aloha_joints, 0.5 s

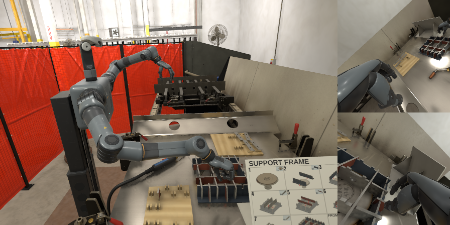R joints 23 65 -35 85 32 -45 55, 655 -476 130, 13 -5 -99, 93 -34 14, 11, tips 24 27 125, 25 64 124, 6 44 74, -13 40 66. L joints 74 101 -44 126 103 -69 28, 515 241 485, 0 -1 -100, -92 39 0, 45, tips 17 -16 123, 26 -78 125, 6 -77 125, -15 -78 121. Torso joints 867. Base. Camera 315 -1129 714, 14 93 -34, 98 -17 -5
[1.291, 1.756, -0.774, 2.193, 1.792, -1.201, 0.489, 0.47, 0.017, -0.016, 0.123, 0.026, -0.078, 0.125, 0.006, -0.077, 0.125, -0.015, -0.078, 0.121, 0.397, 1.128, -0.616, 1.487, 0.552, -0.781, 0.963, 0.11, 0.024, 0.027, 0.125, 0.025, 0.064, 0.124, 0.006, 0.044, 0.074, -0.013, 0.040, 0.066, 0.867, 0.000, 0.000, 0.000]

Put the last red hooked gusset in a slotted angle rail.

[1.293, 1.757, -0.772, 2.191, 1.795, -1.203, 0.487, 0.47, 0.017, -0.016, 0.123, 0.027, -0.078, 0.125, 0.006, -0.077, 0.125, -0.015, -0.078, 0.120, 0.365, 1.333, -0.659, 1.599, 0.956, -0.580, 0.545, 0.04, 0.023, 0.032, 0.124, 0.025, 0.060, 0.124, 0.006, 0.044, 0.075, -0.013, 0.040, 0.066, 0.866, 0.000, 0.000, 0.000]
